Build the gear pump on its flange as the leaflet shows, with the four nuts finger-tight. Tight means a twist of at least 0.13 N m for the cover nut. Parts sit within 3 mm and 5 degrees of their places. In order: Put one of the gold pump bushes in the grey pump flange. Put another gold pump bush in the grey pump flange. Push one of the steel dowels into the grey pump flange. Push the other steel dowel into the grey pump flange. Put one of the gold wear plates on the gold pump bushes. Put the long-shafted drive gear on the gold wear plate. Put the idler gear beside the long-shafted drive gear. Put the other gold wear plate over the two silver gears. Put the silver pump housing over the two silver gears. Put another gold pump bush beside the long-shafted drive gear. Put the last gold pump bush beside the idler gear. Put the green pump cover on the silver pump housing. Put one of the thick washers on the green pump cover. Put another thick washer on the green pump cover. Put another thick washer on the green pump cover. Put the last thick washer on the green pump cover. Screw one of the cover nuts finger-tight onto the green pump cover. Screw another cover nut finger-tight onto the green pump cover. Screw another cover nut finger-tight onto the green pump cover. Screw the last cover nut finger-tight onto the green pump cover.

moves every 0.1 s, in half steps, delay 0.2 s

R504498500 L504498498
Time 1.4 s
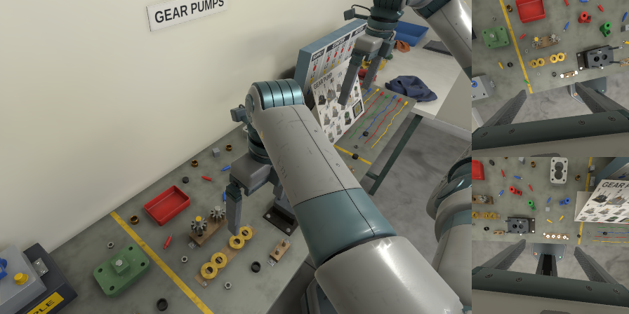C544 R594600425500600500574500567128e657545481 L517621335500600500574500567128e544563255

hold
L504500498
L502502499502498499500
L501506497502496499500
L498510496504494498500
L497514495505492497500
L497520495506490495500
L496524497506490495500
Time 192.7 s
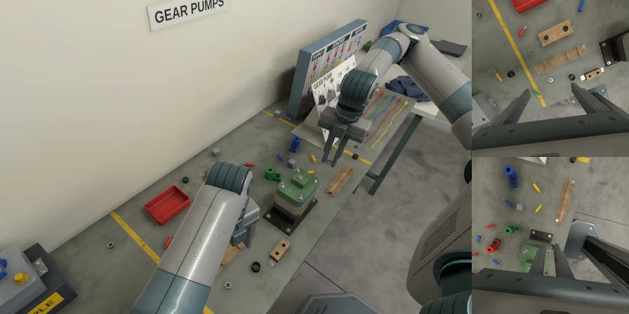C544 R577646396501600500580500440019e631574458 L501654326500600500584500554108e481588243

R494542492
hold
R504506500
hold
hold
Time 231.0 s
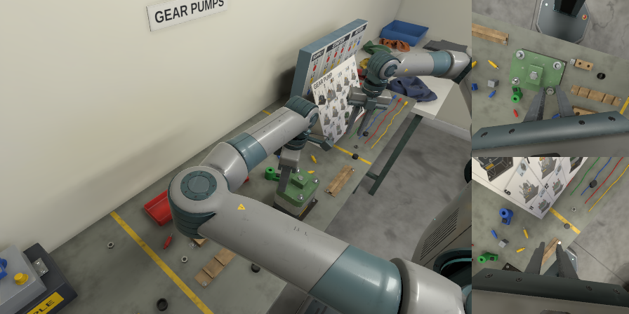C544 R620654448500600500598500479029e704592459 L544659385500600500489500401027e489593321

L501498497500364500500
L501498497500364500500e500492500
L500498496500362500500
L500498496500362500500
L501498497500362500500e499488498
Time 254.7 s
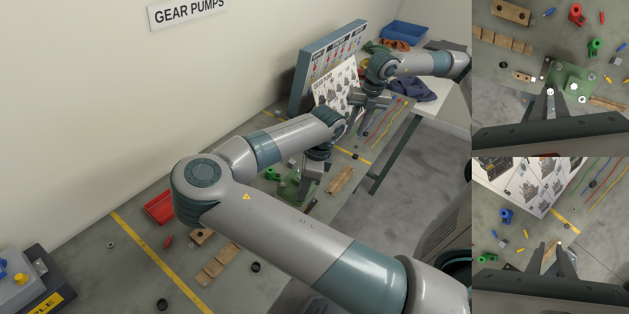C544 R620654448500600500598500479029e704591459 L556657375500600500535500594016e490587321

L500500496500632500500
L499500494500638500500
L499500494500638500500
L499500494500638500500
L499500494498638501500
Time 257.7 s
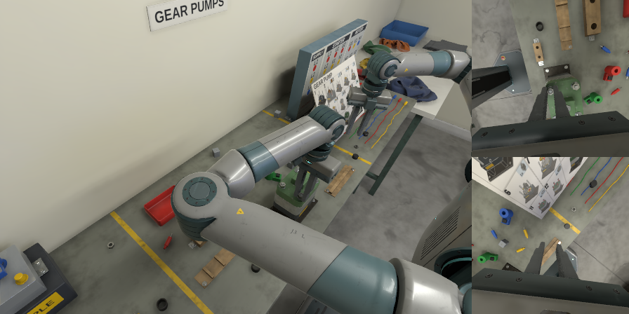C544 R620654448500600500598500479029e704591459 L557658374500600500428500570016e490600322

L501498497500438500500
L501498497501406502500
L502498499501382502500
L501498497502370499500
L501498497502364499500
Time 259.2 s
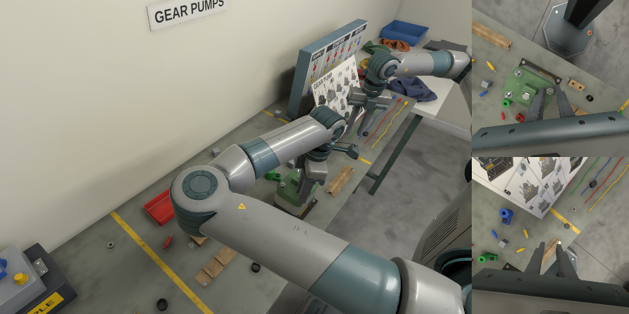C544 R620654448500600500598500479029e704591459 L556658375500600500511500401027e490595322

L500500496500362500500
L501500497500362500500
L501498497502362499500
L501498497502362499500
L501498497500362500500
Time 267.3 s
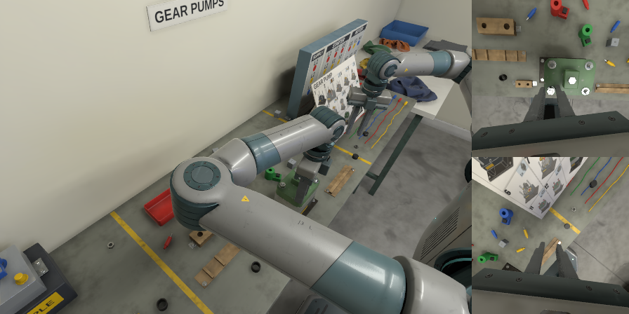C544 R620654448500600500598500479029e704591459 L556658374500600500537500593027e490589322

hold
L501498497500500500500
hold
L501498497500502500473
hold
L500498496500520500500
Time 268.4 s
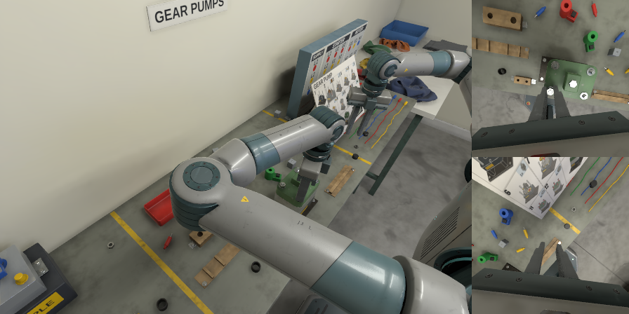C544 R620654448500600500598500479029e704591459 L556658375500600500560500580016e490590321

L499498494501638502500
L499498494501638502500
L499498494500638500500
L499498494500640500500
L497498495498640501500
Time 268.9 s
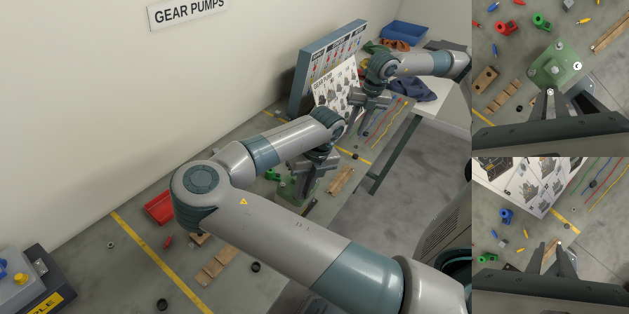C544 R620654448500600500598500479029e704591459 L557658375500600500600500491016e490592322

L497498495501640502500e500504500
L497498495501638502500
L497498495501638502500
L497498495501638502500
L496498495501638502500
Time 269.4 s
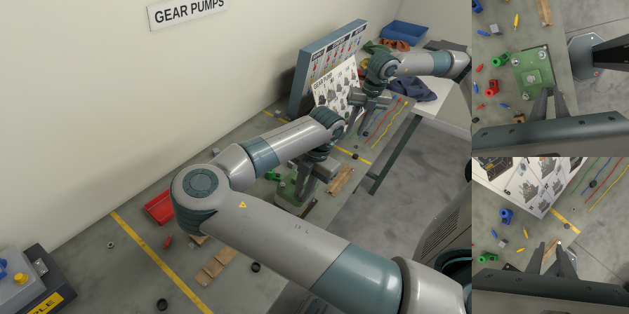C544 R620654448500600500598500479029e704591459 L557658375501600500552500415016e490594322

L496498495501640502500
L496498495501640502500
L496498495501638502500
L496498495501638502500
L496498497501638502500
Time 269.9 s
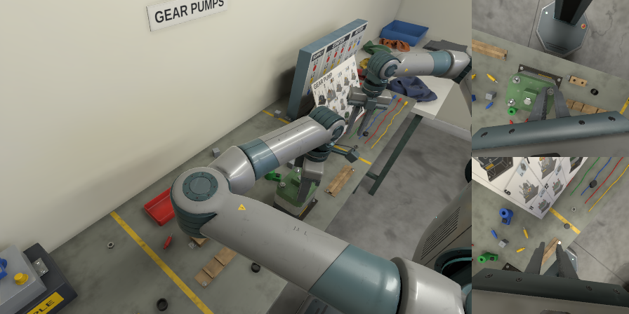C544 R620654448500600500598500479029e704591459 L557658374501600500453500412016e490597322

L496498497503640501500e499504498
L496498497503638501500
L496498497503638501500
L496498497501638502500
L498498496501640502500
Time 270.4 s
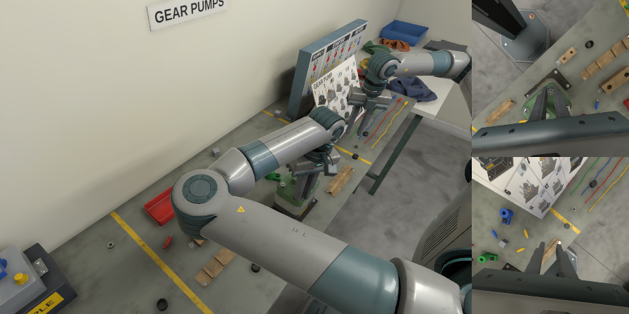C544 R620654448500600500598500479029e704591459 L557658374500600500400500505016e490598322

L498498496500614500500
L498498496500570500500
hold
hold
hold
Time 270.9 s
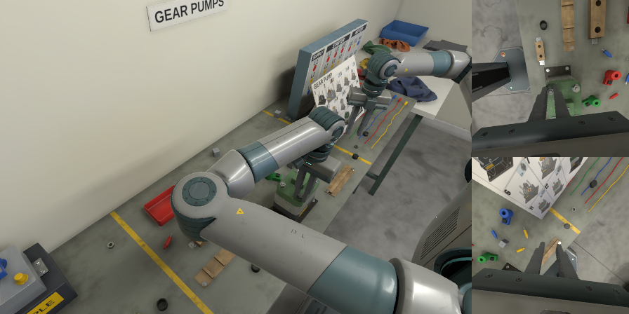C544 R620654448500600500598500479029e704591459 L556659374500600500427500568016e490599322

hold
L498498496500498500511
L498498496500490500500
L498498496500466500500
L498498496500438500500
L501498497500404500500
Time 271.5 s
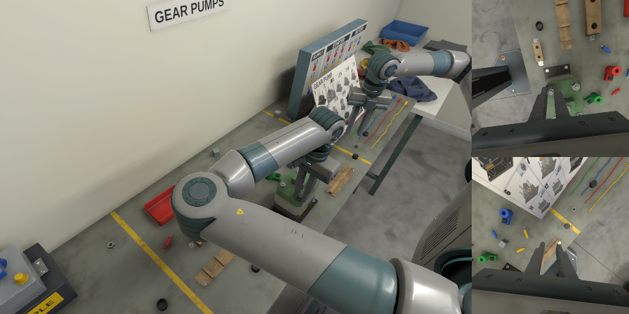C544 R620654448500600500598500479029e704591459 L556659374500600500426500568016e490599322

L501498497500382500500
L502498499500368500500e500488500
L501498497500364500500
L501498497500362500500
L500500496500362500500
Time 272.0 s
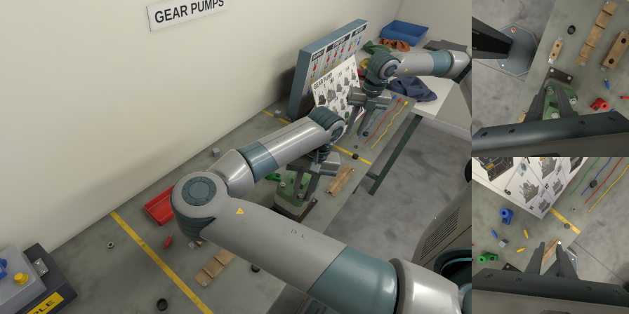C544 R620654448500600500598500479029e704591459 L556658374500600500400500497027e490598322

L500500496500362500500
L501498497500362500500
L501498497500362500500
L501498497500364500500
L501498497500364500500
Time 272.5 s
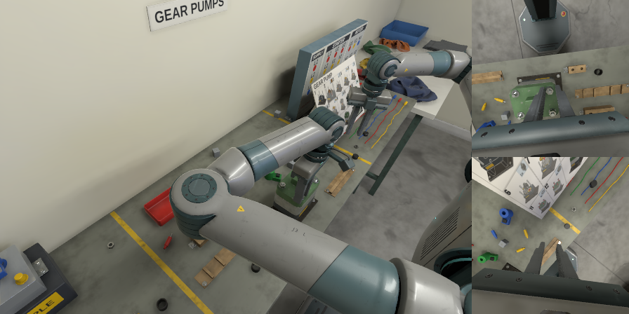C544 R620654448500600500598500479029e704591459 L556658374500600500452500412027e490596322

L499498498500362500500e499486498
L499498498500362500500
L498498496500362500500
L500498496500362500500
L501498497500362500500
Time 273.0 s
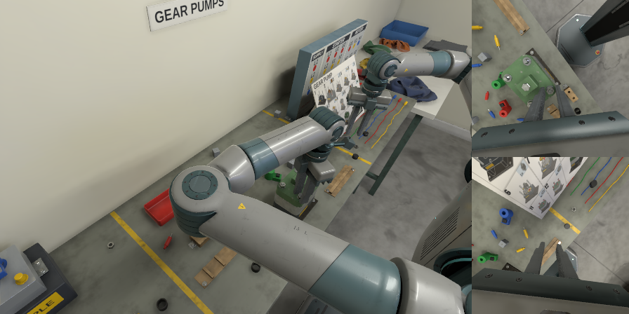C544 R620654448500600500598500479029e704592459 L556658375500600500550500413027e490594322

L501498497500362500500
L501498497500362500500
L501498497500362500500
L501498497500362500500
L501500497500362500500
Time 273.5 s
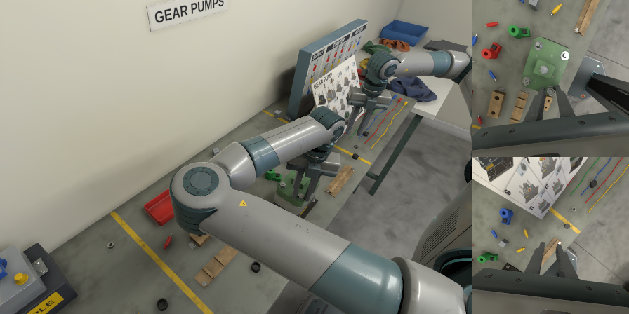C544 R620654448500600500598500479029e704592459 L556658374500600500600500499027e490592322

L500500496502362499500
L500500496502364499500e497488495
L500498496502370499500
L501498497500408500500
L499498498500452500500
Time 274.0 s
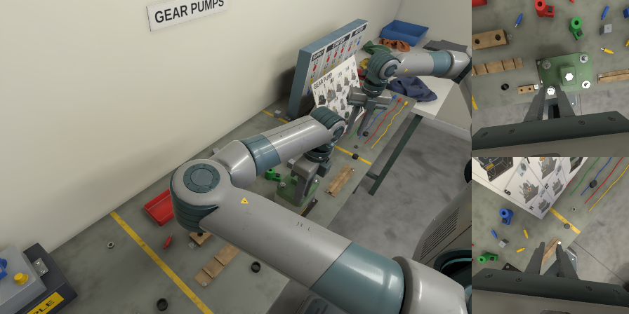C544 R620654448500600500598500479029e704591459 L556659374500600500544500590027e490590321

hold
hold
L501498497
hold
L501498497500502500473
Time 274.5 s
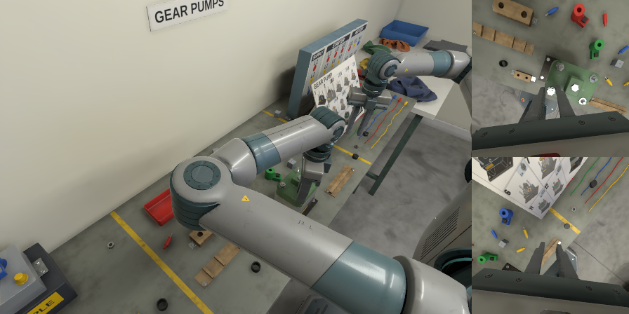C544 R620654448500600500598500479029e704591459 L556659374500600500525500597027e490589322

L501498497500504500500
L500498496500520500500
L500498496500546500500
L500498496500578500500
L500498496500606500500
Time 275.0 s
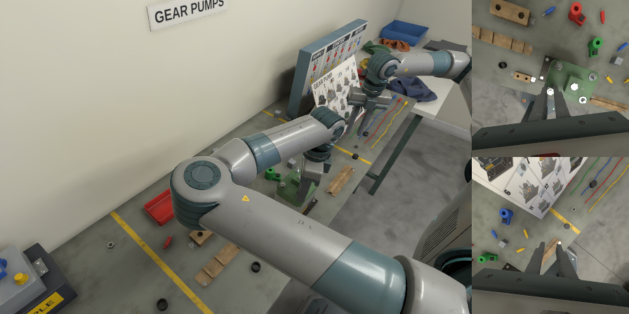C544 R620654448500600500598500479029e704591459 L556659375500600500535500594016e490589322

L500498496500624500500
L499498494500634500500
L499498494500636500500
L499498494500638500500e500506500
L499498494500638500500
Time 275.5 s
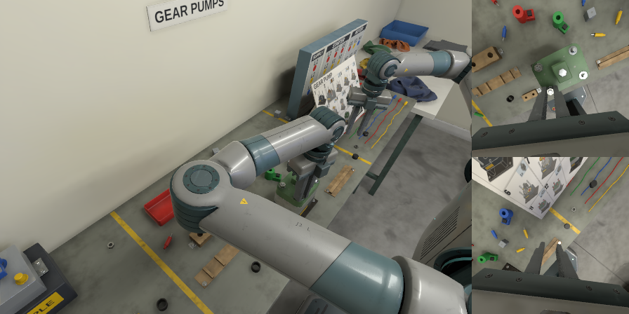C544 R620654448500600500598500479029e704591459 L557659375500600500595500532016e490592322

L497498495500638500500
L497498495500636500500
L497498495501636502500
L497498495501638502500
L497498495501638502500
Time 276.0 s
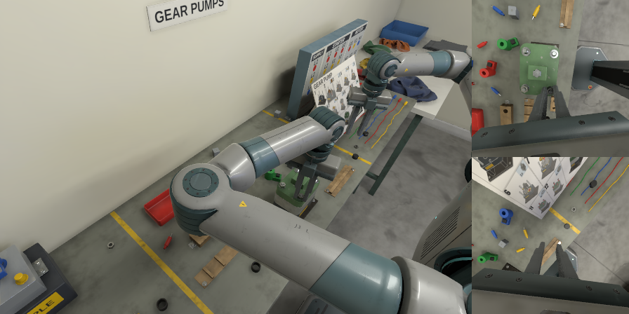C544 R620654448500600500598500479029e704591459 L557659375500600500577500436016e490594322

L497498495501638502500
L497500495501638502500
L497500495501638502500e500502500
L496500495501638502500
L496500495501638502500
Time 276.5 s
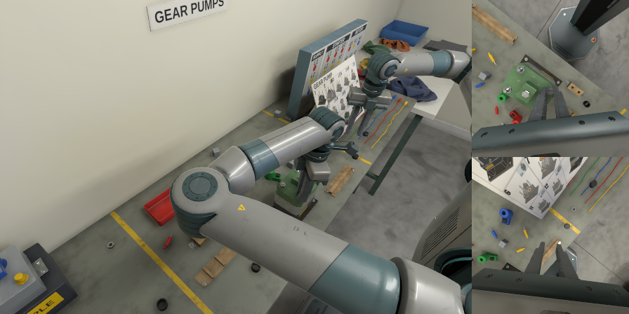C544 R620654448500600500598500479029e704591459 L557659375501600500484500401016e490596322

L496500495501638502500
L496500497500624500500
L496500497500602500500
L496500497500576500500
L498500496501556502500
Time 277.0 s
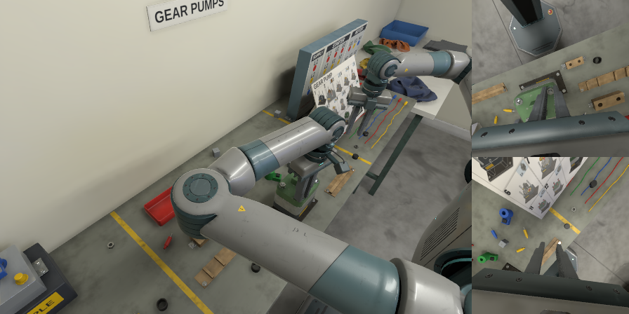C544 R620654448500600500598500479029e704592459 L557659374500600500411500455016e490597322

L498500496501538502500
hold
L498500496500512500500
hold
hold
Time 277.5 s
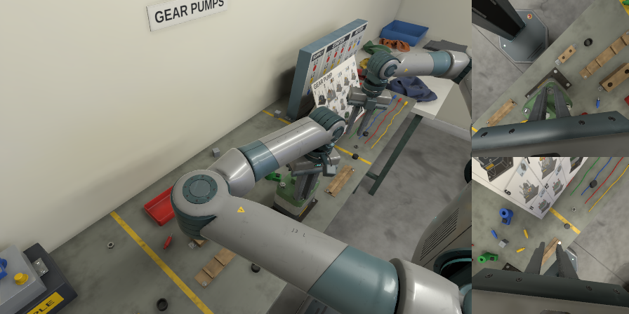C544 R620654448500600500598500479029e704592459 L557659375500600500402500479017e490598322

hold
L497500495500502500510
hold
hold
L501498497
hold
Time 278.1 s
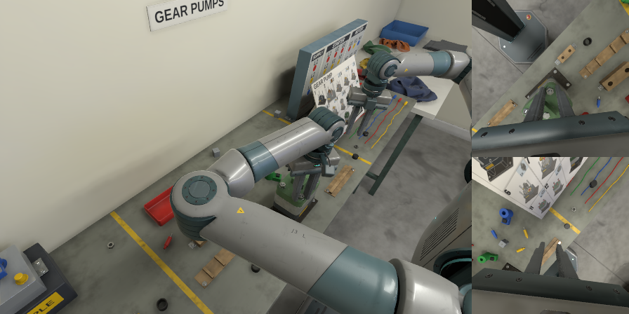C544 R620654448500600500598500479029e704592459 L556659374500600500402500480027e490598322

hold
hold
hold
R511506508500500500504 L499478498
R525516521 L498456496500498500500
R546532540 L491436495500484500500
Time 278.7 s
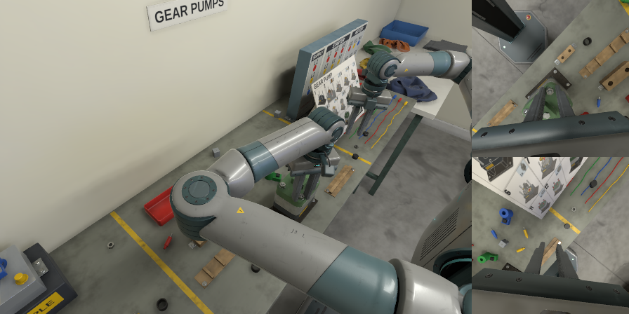C544 R620654448500600500598500479029e705592459 L556659374500600500402500480027e490598322

R560544556 L480432494500464500500
R568554565 L455448490500436500500
R572558568 L434470487500414500500e477470447
R572564568 L417488484500400500500
R571568566 L413496484500394500500
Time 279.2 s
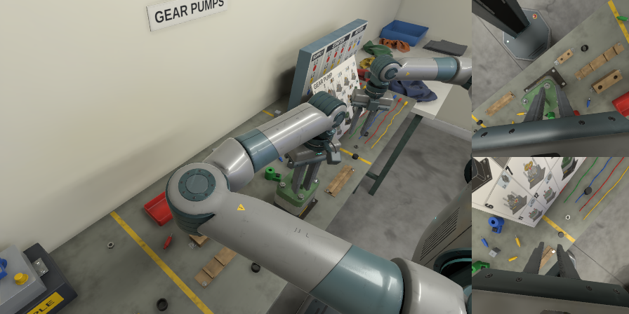C544 R631663458500600500598500479033e717597453 L552647374500600500410500457027e487589316

R565576562 L413500484500394500500
R556578553 L413502484500394500500
R538572533 L413504484500394500500
R518558516 L413506484500392500500e483498440
R505536502 L413506484500392500500e488494446
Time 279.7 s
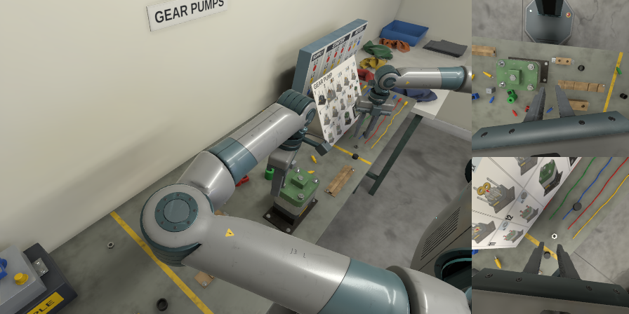C544 R645679472500600499598500479033e726600447 L533647371501600500467500405027e482588301

L413508484498394501500
L413508484498394501500
R501498497 L414508485501394502500
L415508485501394502500
L415510483501394502500
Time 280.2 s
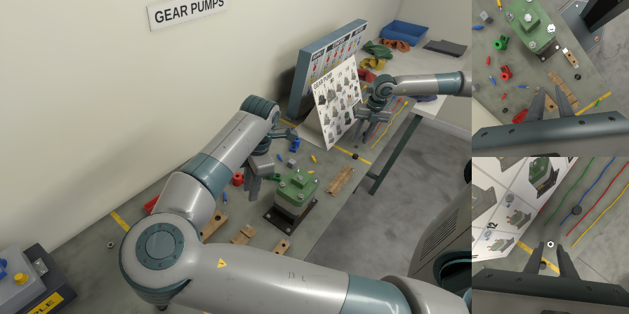C544 R646685473500600500598500479033e726601447 L514649368501600500546499411027e479588289

L413510484500392500500e495502465
L414510485500392500500e496500473
L414510485500392500500e497498475
L415512485500394500500
L415512485501396502500
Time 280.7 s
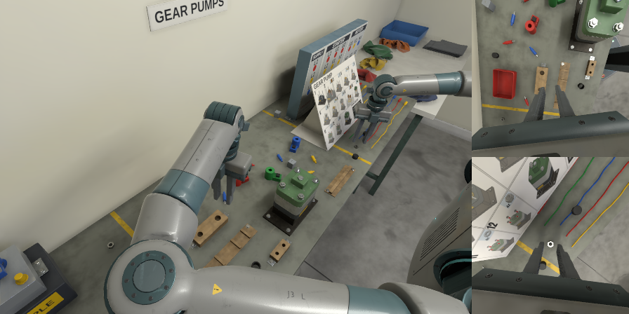C544 R646685473500600500598500479033e726600447 L495651365501600500596499472027e478589281

L419512483501400502500
L431510486500414500500
L448508489500434500500
L470504492500460500500
L487500495
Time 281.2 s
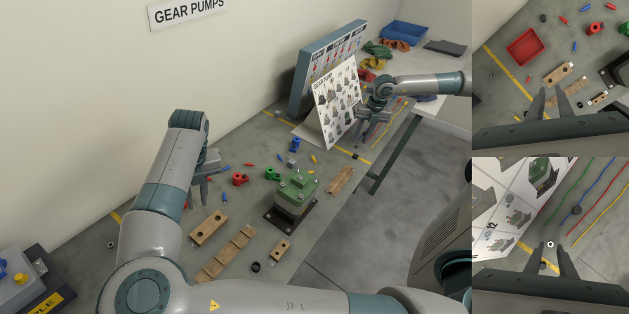C544 R646685473500600500598500479033e726600447 L478654363501600500590499543027e477591277

hold
hold
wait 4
L504498498
hold
hold
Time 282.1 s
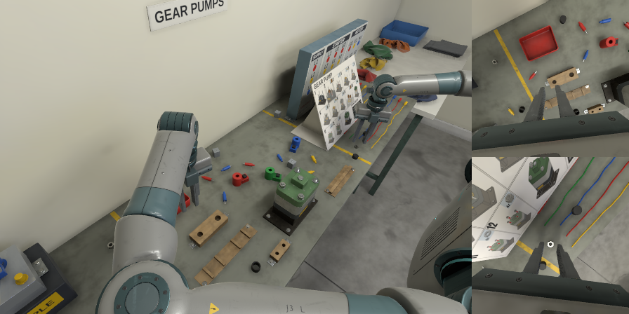C544 R646685473500600500598500479033e726600447 L475654363500600500584500554027e477591277

hold
R501504497500494500500
R501514497500486500500
R501524497500480500500
R501532497500478500500
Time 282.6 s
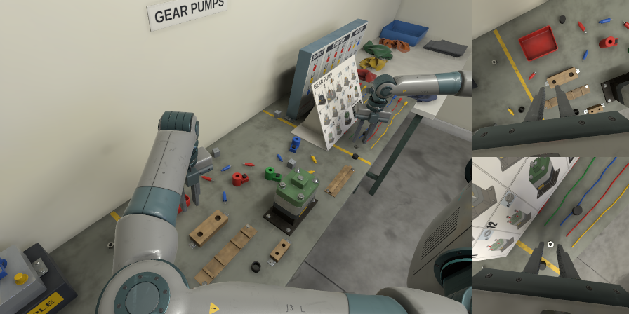C544 R646686473500600500598500482033e726601447 L475654363500600500584500554027e477591277

R500532496500484500500
R502528495
R500516496
hold
hold
